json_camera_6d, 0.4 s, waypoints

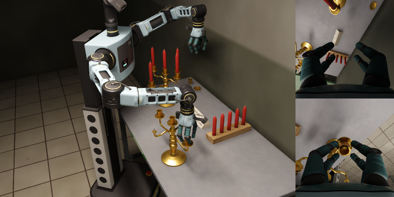R 180 174 1373, 7 86 50, -49 47 -73, 28, tips 19 -22 131, 19 22 131, -19 23 131, -19 -23 131. L 292 -286 1771, 6 87 50, 73 -38 57, 50, tips 19 33 131, 19 -33 131, -19 -33 131, -19 33 131. Base. Camera 1828, -7 -87 -50
{"right": {"position": [0.180, 0.174, 1.373], "rotation": [0.866, 0.193, -0.460, -0.494, 0.467, -0.734], "gripper": 0.028, "thumb": [0.019, -0.022, 0.131], "index": [0.019, 0.022, 0.131], "middle": [-0.019, 0.023, 0.131], "ring": [-0.019, -0.023, 0.131]}, "left": {"position": [0.292, -0.286, 1.771], "rotation": [-0.684, -0.323, 0.654, 0.727, -0.381, 0.571], "gripper": 0.050, "thumb": [0.019, 0.033, 0.131], "index": [0.019, -0.033, 0.131], "middle": [-0.019, -0.033, 0.131], "ring": [-0.019, 0.033, 0.131]}, "base": [0.000, 0.000, 0.000]}

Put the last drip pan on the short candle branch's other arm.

{"right": {"position": [0.167, 0.126, 1.341], "rotation": [0.871, 0.188, -0.455, -0.486, 0.468, -0.738], "gripper": 0.028, "thumb": [0.019, -0.022, 0.131], "index": [0.019, 0.023, 0.131], "middle": [-0.019, 0.022, 0.131], "ring": [-0.019, -0.023, 0.131]}, "left": {"position": [0.324, -0.243, 1.933], "rotation": [-0.737, -0.295, 0.608, 0.673, -0.405, 0.619], "gripper": 0.050, "thumb": [0.018, 0.034, 0.131], "index": [0.019, -0.033, 0.131], "middle": [-0.019, -0.033, 0.131], "ring": [-0.019, 0.033, 0.131]}, "base": [0.000, 0.000, 0.000]}
